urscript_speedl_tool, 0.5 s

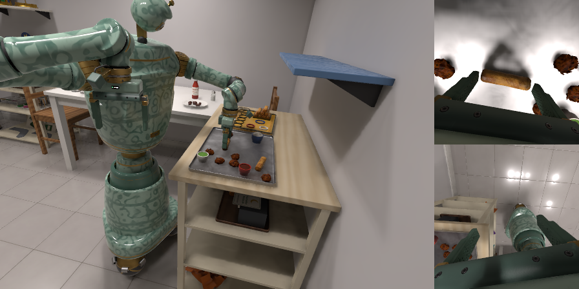R -239 239 567, 0 100 0, -100 0 -10, 110. L 79 424 912, 0 100 0, -21 0 -98, 101. Base. Camera 460, 4 44 90, 100 -8 0

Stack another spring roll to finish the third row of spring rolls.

speedl(in_tool([0.000, 0.000, 0.000, 0.00, 0.00, 0.00]), a=5) # right
rq_move(0) # right
speedl(in_tool([0.001, 0.000, 0.021, 0.00, -0.01, 0.00]), a=5) # left
rq_move(36) # left
set_base([0.000, 0.000, 0.000])
